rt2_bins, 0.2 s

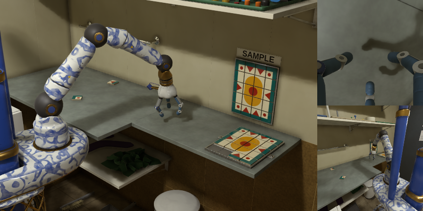R 585 -157 61, 20 5 -98, 97 -17 19, 70, tips 0 -43 146, 37 22 147, -37 21 146. Base. Camera -648 -1420 838, 62 68 -39, 74 -68 1

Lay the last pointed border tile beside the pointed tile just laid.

0 137 171 128 133 119 115 129 128 128 128 128 128 128 128 128 128 128 128 128
